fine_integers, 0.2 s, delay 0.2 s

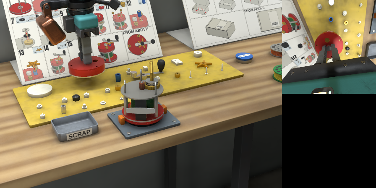R 820 276 82, 0 0 -100, -95 33 0, 17. Base. Camera -62 898 515, 66 -60 -45, -69 -73 -3
81975,27617,8199,18199,-25525,20,1669,0,0,0

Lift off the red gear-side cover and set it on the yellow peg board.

81990,27585,6929,18185,-25572,17,860,13,-2,-4
